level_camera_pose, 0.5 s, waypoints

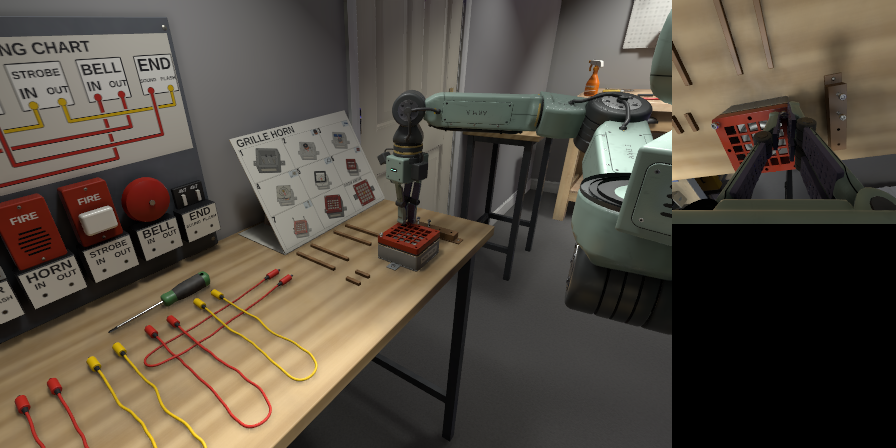R 141 374 799, -2 100 -2, 79 3 61, 8. Base. Camera 449, -3 44 90, 100 6 0
R535594450498600498579503561008 B500500500

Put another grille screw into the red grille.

R534594449498600501590503456000
